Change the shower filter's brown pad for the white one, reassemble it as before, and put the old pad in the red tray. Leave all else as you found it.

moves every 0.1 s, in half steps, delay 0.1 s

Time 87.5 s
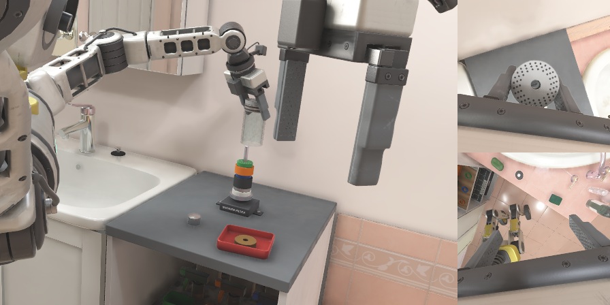C515 R522524345500600500536500407110e469493302 L525553542541586530558500419057e433523520

L482470419500504500500e483482498
L487494443500504500500
L493512469
L497514489497502500500
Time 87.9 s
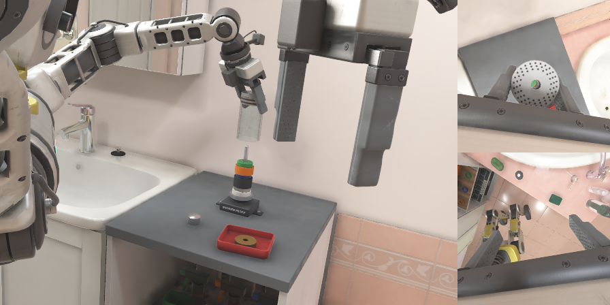C515 R522524345500600500536500407110e469493302 L522548528542586528555501417057e430519520

L500506497
hold
hold
L500516500
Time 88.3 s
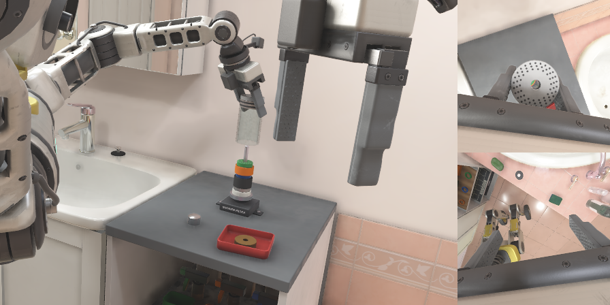C515 R522524345500600500536500407110e469493302 L522549527542587527555500416057e429520521

L500534500
L500554500
L500566500
L500562500
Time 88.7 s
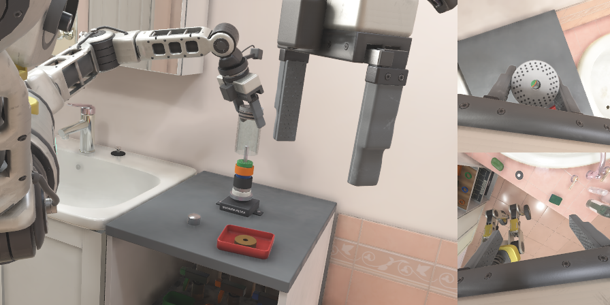C515 R522524345500600500536500407110e469493302 L522558527542587527555500416057e429522522

L500552500
L499546499e496510504
L500546500
L500546500
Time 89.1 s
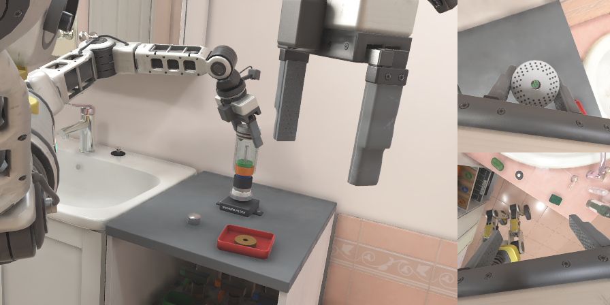C515 R522524345500600500536500407110e469493302 L522569527542587527555500416057e428526523

L500548500
L500544500
L499540499
L499532499
